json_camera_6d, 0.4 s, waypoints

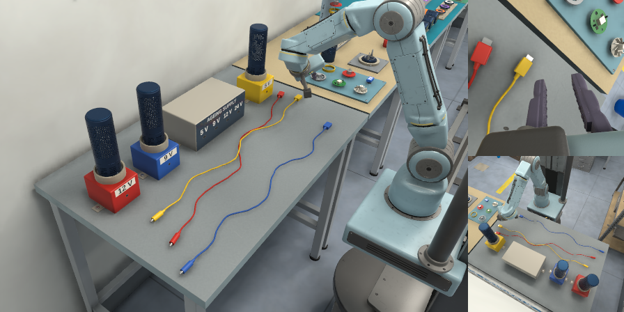R 239 -254 1426, 32 30 90, 87 -48 -14, 29. Camera 773, 3 -78 -63
{"arm": {"position": [0.239, -0.254, 1.426], "rotation": [-0.388, -0.825, 0.411, 0.866, -0.479, -0.144], "gripper": 0.029}}

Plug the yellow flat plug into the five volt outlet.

{"arm": {"position": [0.228, -0.252, 1.436], "rotation": [0.046, -0.922, 0.384, 0.948, -0.081, -0.308], "gripper": 0.029}}
